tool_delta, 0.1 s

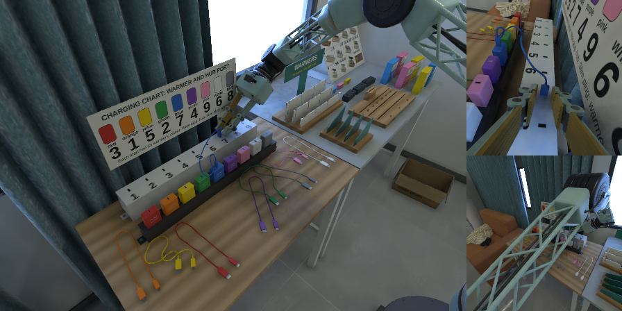R -50 629 870, -61 62 -50, -66 -4 75, 29. Camera 744, -1 66 75, 100 2 0

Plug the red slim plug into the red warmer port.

R501500495500500500500
